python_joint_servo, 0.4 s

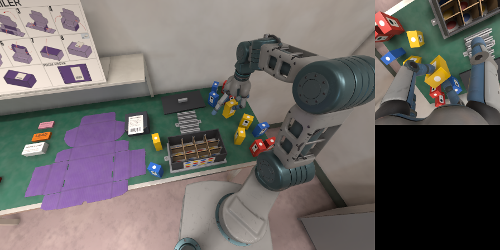R joints 36 -56 8 108 1 64 -19, 522 17 196, 1 0 -100, 79 61 1, 27, tips 0 -22 156, 104 0 153, 0 24 157, -100 0 155. Torso joints 581. Base. Head 6 56. Camera 11 171 741, 56 6 -83, 11 -99 0
arm.servo_j([0.629, -0.974, 0.134, 1.882, 0.014, 1.115, -0.328])
arm.gripper.move(0.027)
arm.move_thumb(0.000, -0.022, 0.156)
arm.move_index(0.104, 0.000, 0.153)
arm.move_middle(0.000, 0.024, 0.157)
arm.move_ring(-0.100, 0.000, 0.155)
torso.move(0.581)
base.move(0.000, 0.000, 0.000)
head.move(0.113, 0.976)

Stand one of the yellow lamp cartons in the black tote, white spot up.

arm.servo_j([0.561, -1.149, -0.171, 2.186, -0.003, 1.126, 0.201])
arm.gripper.move(0.012)
arm.move_thumb(0.000, -0.012, 0.152)
arm.move_index(0.099, 0.000, 0.155)
arm.move_middle(0.000, 0.007, 0.149)
arm.move_ring(-0.097, 0.000, 0.156)
